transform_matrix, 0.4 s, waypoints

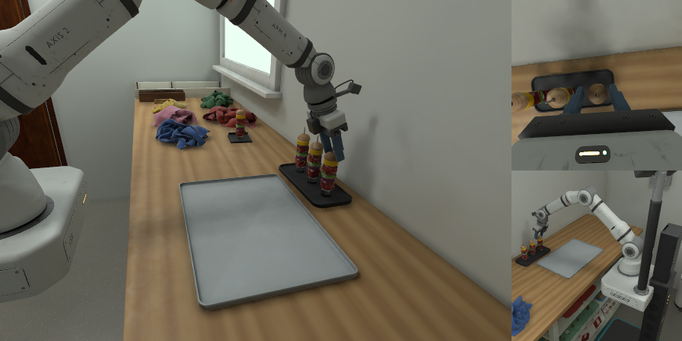R 779 49 134, 37 -2 -93, -3 -100 2, 48. Base. Camera 334 -575 412, 31 85 -42, 94 -33 4
matrix: 0.927 -0.025 0.374 0.779 -0.017 -1.000 -0.025 0.049 0.375 0.017 -0.927 0.134; gripper: 0.048
base: 0.000 0.000 0.000

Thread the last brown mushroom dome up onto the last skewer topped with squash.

matrix: 0.927 -0.034 0.374 0.777 -0.026 -0.999 -0.028 0.049 0.375 0.016 -0.927 0.139; gripper: 0.054
